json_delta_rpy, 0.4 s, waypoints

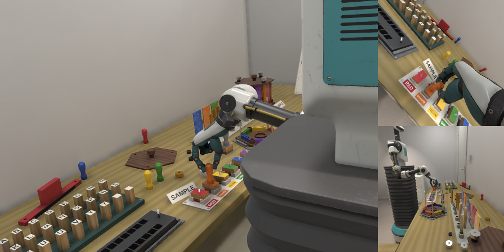R 462 -286 82, 0 1 -100, 95 31 0, 11, tips 5 32 122, 24 58 125, 6 59 125, -10 40 60, -21 39 54. Base. Camera -100 547 546, 56 -76 -32, -82 -56 -10

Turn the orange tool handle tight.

{"arm": {"position": {"x": 0.9, "y": -0.6, "z": -0.7}, "rotation": {"roll": 0.1, "pitch": -0.1, "yaw": 1.8}, "grip": 0.00, "thumb": {"thumb_x": 18.1, "thumb_y": 23.3, "thumb_z": -8.2}, "index": {"index_x": -2.6, "index_y": -10.4, "index_z": -4.0}, "middle": {"middle_x": 0.0, "middle_y": -12.9, "middle_z": -6.0}, "ring": {"ring_x": -0.5, "ring_y": 1.4, "ring_z": -2.7}, "little": {"little_x": 0.0, "little_y": 1.0, "little_z": -2.2}}}
